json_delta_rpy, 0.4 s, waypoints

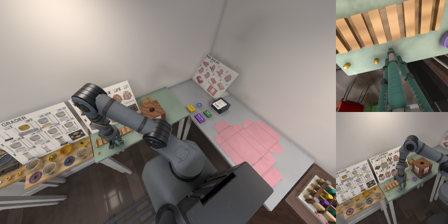R 459 281 16, 0 0 -100, 48 -87 0, 30. Base. Camera 3 130 839, 50 -31 -81, -52 -85 0

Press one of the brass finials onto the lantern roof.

{"arm": {"position": {"x": -0.2, "y": 0.1, "z": 0.2}, "grip": 0.06}}
